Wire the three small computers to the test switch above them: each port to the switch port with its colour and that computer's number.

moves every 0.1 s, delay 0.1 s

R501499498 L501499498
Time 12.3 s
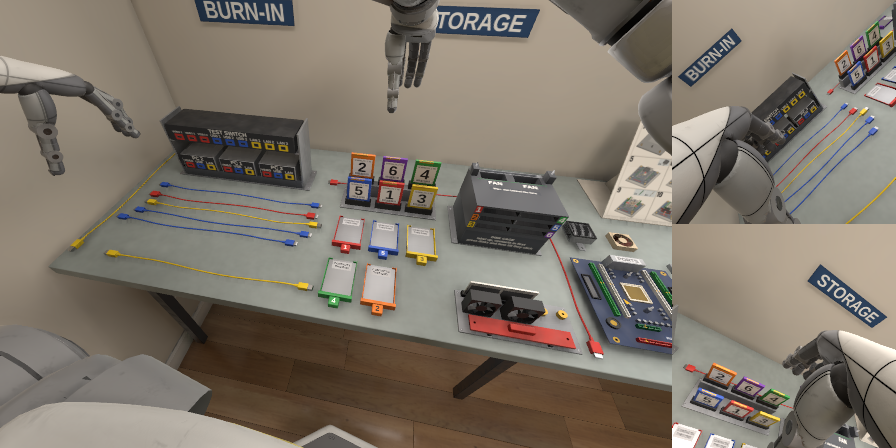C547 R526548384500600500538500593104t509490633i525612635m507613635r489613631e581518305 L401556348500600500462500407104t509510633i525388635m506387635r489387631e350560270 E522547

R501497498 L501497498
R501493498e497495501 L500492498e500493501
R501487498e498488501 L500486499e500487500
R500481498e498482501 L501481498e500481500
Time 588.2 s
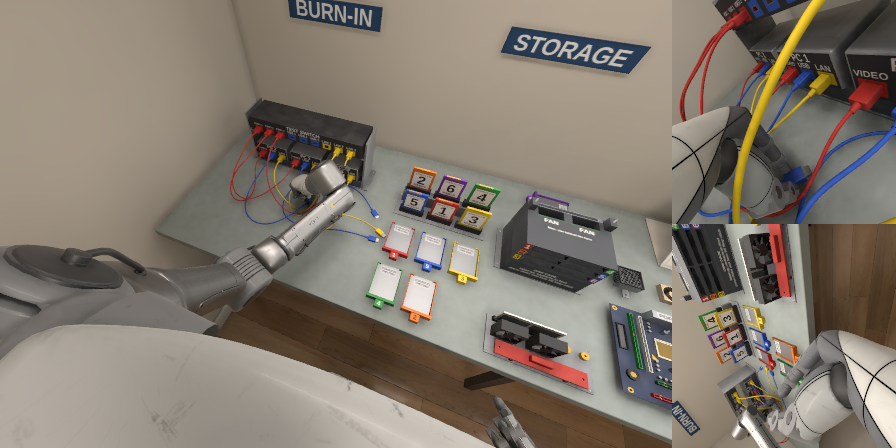C555 R566632252457468585522587544009t516533635i516568635m507547580r489544571e536592128 L474679403502600503576501435002t516463634i517437635m507453575r489456566e448628308 E522555

L499499498t505461481m500500497r500499497
L496493498501499499500t505461481m500500497r500499497
L492485500502497498500t505462481m500500497
L488476502504495497500t505461481i508538479m500499497r500499498e489500500
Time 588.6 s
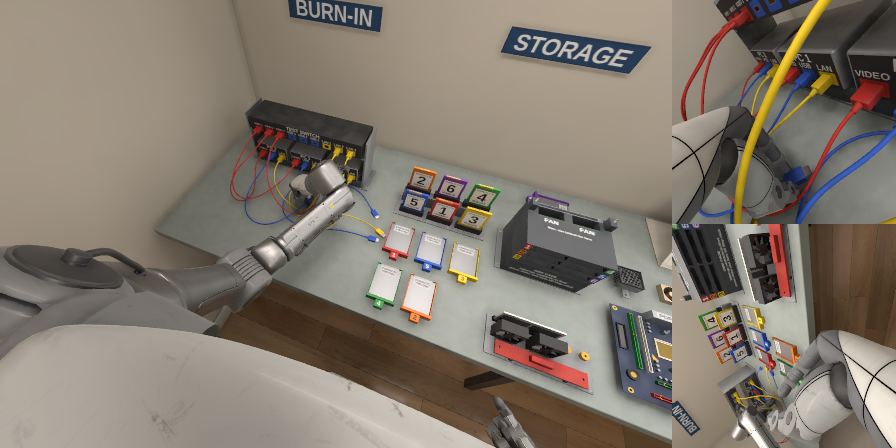C555 R566632252457468585522587544009t516533635i516568635m507547580r489544571e536592128 L473678403502600504576501435002t516463634i517437635m507453571r489455562e447628308 E522555

L486470503505494497500t505461481r500499499
L485465506506492498500t505462481m500499498
L485461509507489498500t505462481
L487461512507489498500t505462481
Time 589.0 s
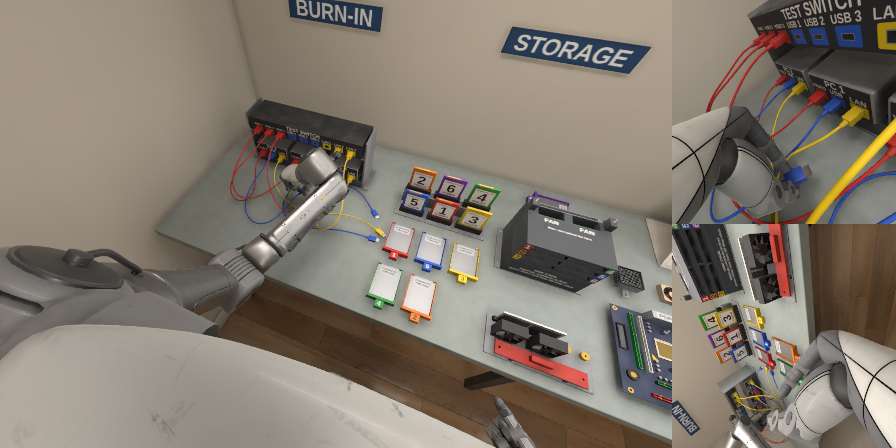C555 R566632252457468585522587544009t516533635i516568635m507547580r489544571e536592128 L468666405506599512582502443002t516463634i517437635m507452568r489454560e443628308 E522555

L490464515506490499500t505462481
L494470518504492500500t505462481
L497475520502494500500t505462481
L499481519500495500500t505462481e507484522
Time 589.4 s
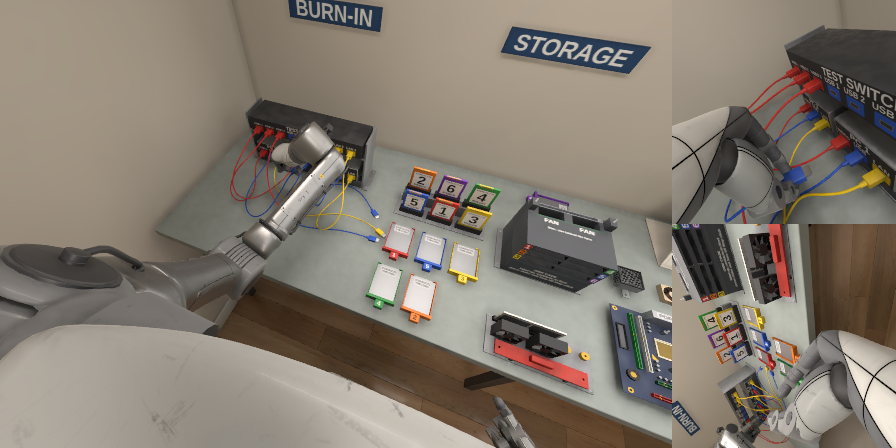C555 R566632252457468585522587544009t516533635i516568635m507547580r489544571e536592128 L463650412506598521590504456002t516463634i517437636m507452567r489454560e445625314 E522555

L500485518500496500500t505462481e506484521
L501488515501497500500t505462481
L501491511t505462481
L501495506500499500500t505462481
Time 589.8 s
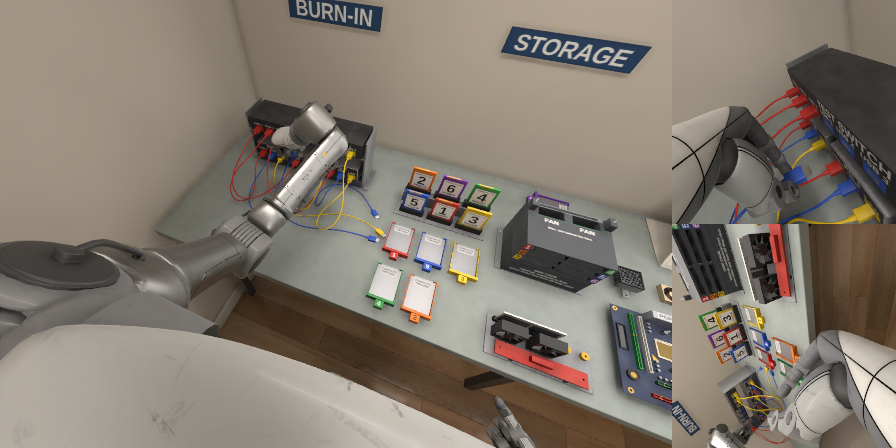C555 R566632252457468585522587544009t516533635i516568635m507547580r489544571e536592128 L463644420504597522592504462002t516463634i517437636m507452567r489454560e449618322 E522555

Lt505462481
Lt505462481
Lt505462481
Lt505462481
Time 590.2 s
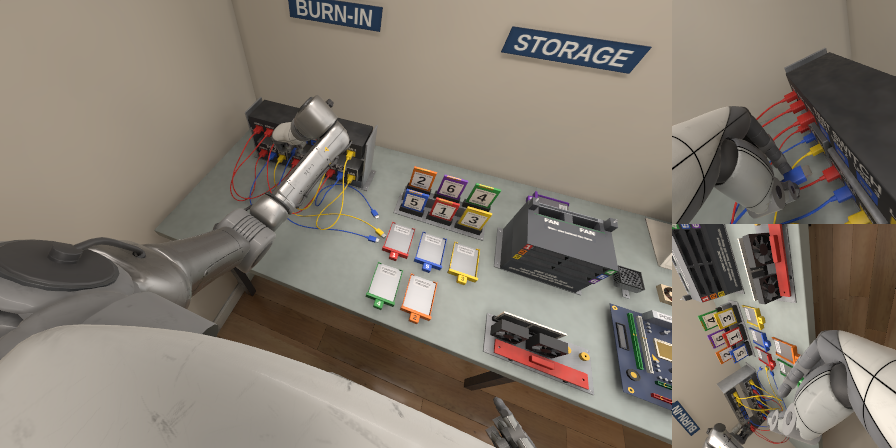C555 R566632252457468585522587544009t516533635i516568635m507547580r489544571e536592128 L464643422504598522593504463002t516463634i517437636m507452567r489454560e450617324 E522555

Lt505462481
L501499503t505462482
L504499510t505462482
L506499514t505462481
L507498514500501501500t505462481
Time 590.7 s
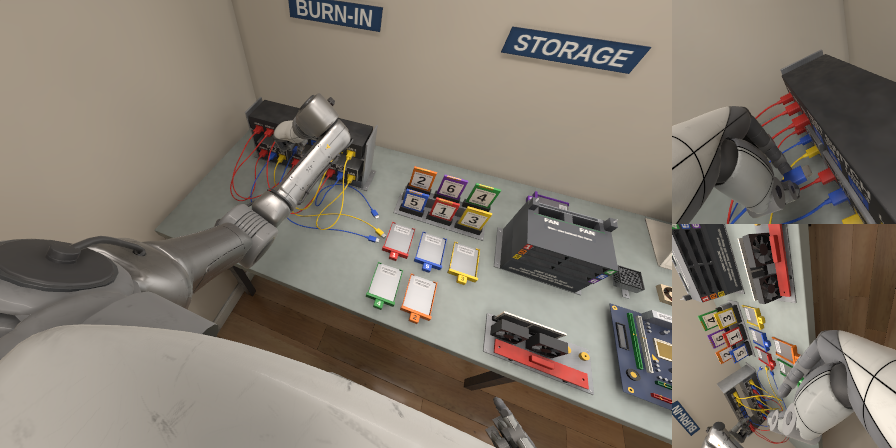C555 R566632252457468585522587544009t516533635i516568635m507547580r489544571e536592128 L465643425504598522593504463002t516463634i517437636m507452567r489454560e451615326 E522555

L505498512t505462481
L503498509t505462481
L502499506t505462481
Lt505462481
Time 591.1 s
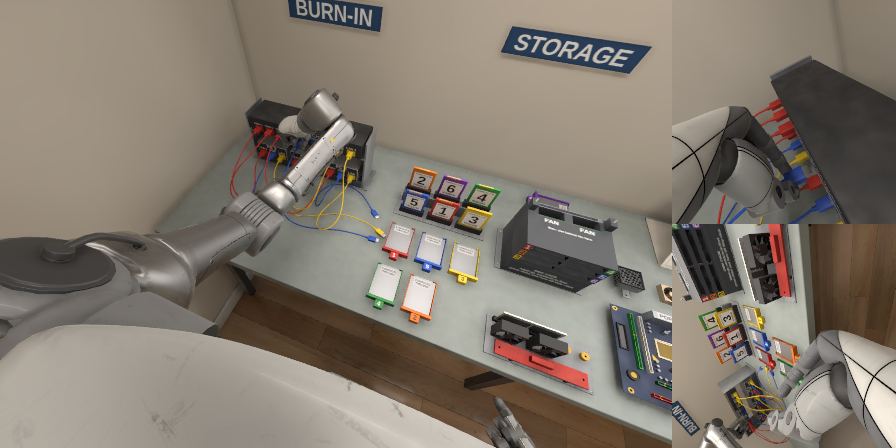C555 R566632252457468585522587544009t516533635i516568635m507547580r489544571e536592128 L467643430503598521592505462002t516463634i517437636m507452567r489454560e454611330 E522555

Lt505462481
Lt505462481
Lt505462481
Lt505462481
Lt505462481
L500498498t505462482
Lt505462482
Lt505462481
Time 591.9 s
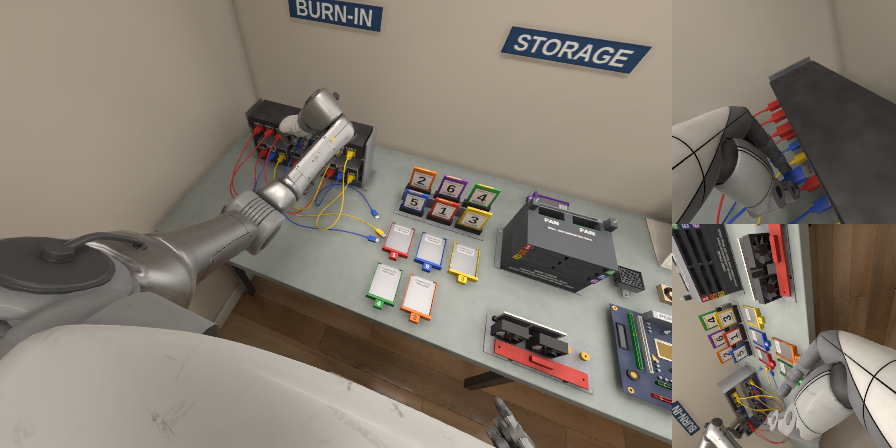C555 R566632252457468585522587544009t516533635i516568635m507547580r489544571e536592128 L467643431504598522592505462002t516463634i517437636m507452567r489454560e454610330 E522555

Lt505462481
Lt505462481
Lt505462481
L500500500t505462482
L500500502t505462482
L500500502t505462481
L500499502t505462481
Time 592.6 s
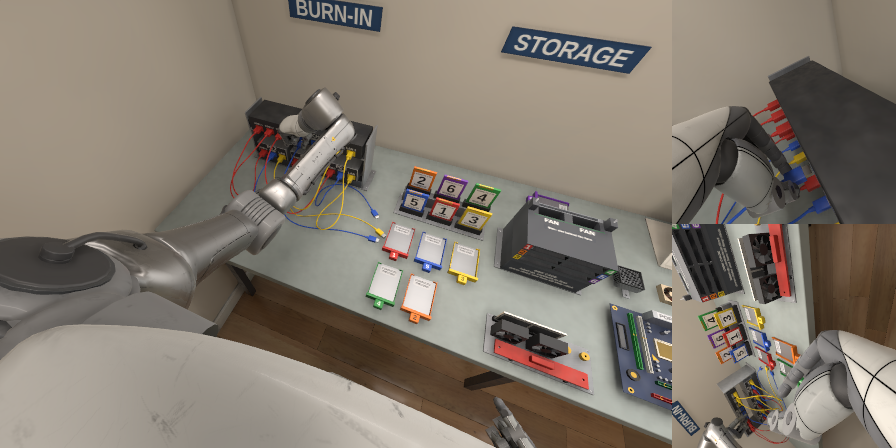C555 R566632252457468585522587544009t516533635i516568635m507547580r489544571e536592128 L467643431503598522592505462002t516463634i517437636m507452567r489454560e455610331 E522555

L501499502t505462481
L502499503t505462481
L502499504t505462481
L503499505t505462481
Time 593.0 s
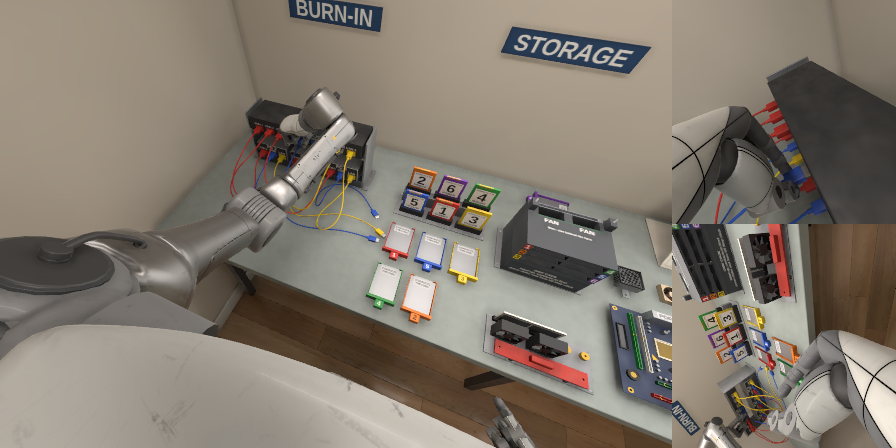C555 R566632252457468585522587544009t516533635i516568635m507547580r489544571e536592128 L468643432503598521592505462002t516463634i517437636m507452567r489454560e456609332 E522555

L503500506t505462481
L503500506t505462481
L504499507t505462481
L504500508t505462481
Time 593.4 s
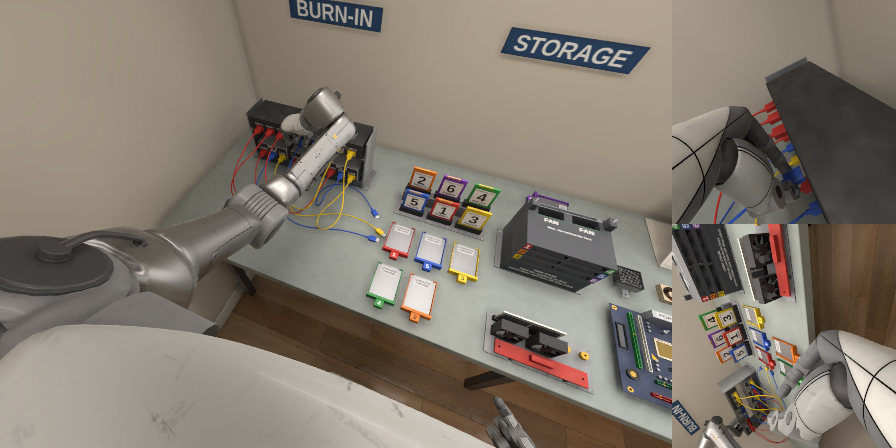C555 R566632252457468585522587544009t516533635i516568635m507547580r489544571e537592129 L468643434503598521592505462002t516463634i517437635m507452567r489454560e457608333 E522555

Lt505462481
L503500504t505462481
Lt505462481
L502498502t505462481
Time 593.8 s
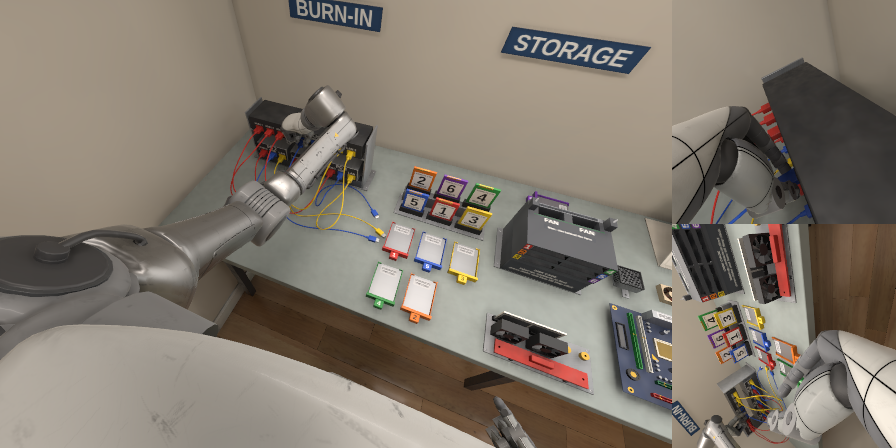C555 R566632252457468585522587544009t516533635i516568635m507547580r489544571e536592128 L469644435503598521593505462002t516463634i517437635m507452567r489454560e458606334 E522555

Lt505462481
Lt505462481
Lt505462481
L502498502t505462481
